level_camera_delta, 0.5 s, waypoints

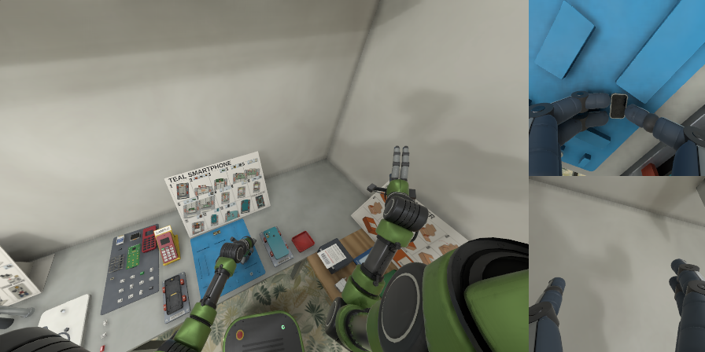R 470 433 456, 34 -19 92, -33 -94 -8, 126, tips 0 -75 146, 12 74 147, -12 74 147. L -84 952 330, 4 100 6, 54 -7 84, 16, tips 0 17 129, 12 -16 130, -12 -16 130. Base. Camera 1707, 0 73 68, 100 0 0

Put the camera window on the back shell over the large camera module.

R500500500500500500500t500500500i500500500m500500500 L500502500500500500484t500495501i500506501m500506501 B500500500
